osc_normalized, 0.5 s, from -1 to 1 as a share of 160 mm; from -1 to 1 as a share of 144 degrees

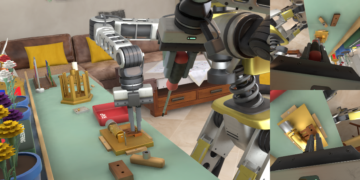R 350 5 41, 0 0 -100, -95 31 0, 8. L 328 225 241, -1 -53 -85, 97 -21 13, 29. Base. Camera 648 797 388, -35 -90 -27, -92 38 -9

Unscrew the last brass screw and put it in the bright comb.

[0.002, -0.031, 0.086, 0.000, 0.000, -0.013, 0.88, 0.000, 0.000, 0.000, 0.000, 0.000, 0.000, 0.66, 0.000, 0.000, 0.000]
